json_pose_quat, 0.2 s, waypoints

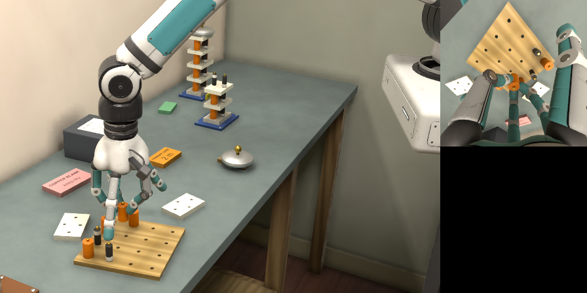R 663 170 86, 0 0 -100, 95 -32 0, 14, tips 0 -15 145, 100 -32 139, 9 13 146, -8 12 145, -96 -32 142. Camera 437 1116 673, 5 -90 -43, -100 -8 5
{"arm": {"position": [0.663, 0.170, 0.086], "rotation": [0.001, -0.812, -0.584, 0.002], "gripper": 0.014, "thumb": [0.000, -0.015, 0.145], "index": [0.100, -0.032, 0.139], "middle": [0.009, 0.013, 0.146], "ring": [-0.008, 0.012, 0.145], "little": [-0.096, -0.032, 0.142]}}

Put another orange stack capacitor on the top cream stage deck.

{"arm": {"position": [0.654, 0.122, 0.106], "rotation": [0.000, -0.818, -0.575, 0.002], "gripper": 0.000, "thumb": [0.000, 0.010, 0.127], "index": [0.094, -0.031, 0.143], "middle": [-0.005, -0.007, 0.130], "ring": [0.005, -0.007, 0.130], "little": [-0.100, -0.033, 0.140]}}
